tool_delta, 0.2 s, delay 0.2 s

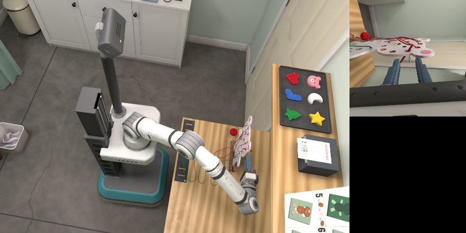R 435 1290 447, 15 17 97, 0 -99 17, 30. Base. Camera 1615, 6 89 46, 100 -7 0

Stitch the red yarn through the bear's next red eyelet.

R482497529500499503500 B500500500
